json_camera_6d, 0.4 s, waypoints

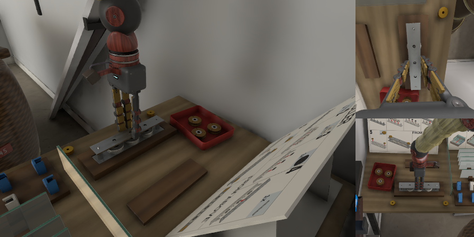R -127 23 585, -5 83 56, -71 -42 56, 35. Camera 418, 5 -83 -56
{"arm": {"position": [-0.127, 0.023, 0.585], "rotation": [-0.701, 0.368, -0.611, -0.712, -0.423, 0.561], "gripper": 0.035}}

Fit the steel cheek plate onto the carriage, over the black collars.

{"arm": {"position": [-0.127, 0.028, 0.589], "rotation": [-0.701, 0.365, -0.613, -0.711, -0.424, 0.561], "gripper": 0.045}}
